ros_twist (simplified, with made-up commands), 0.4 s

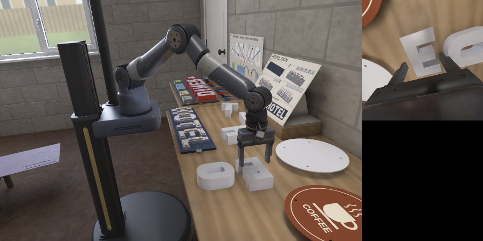R 473 -451 73, 0 0 -100, -100 0 0, 84. Base. Camera 151 -1136 540, 10 92 -38, 99 -14 -7

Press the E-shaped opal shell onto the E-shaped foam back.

twist: {linear: {x: 0.001, y: -0.004, z: -0.060}, angular: {x: 0.00, y: 0.00, z: 0.00}}
gripper: {position: 0.084}
cmd_vel: {linear: {x: 0.000, y: 0.000}, angular: {z: 0.000}}
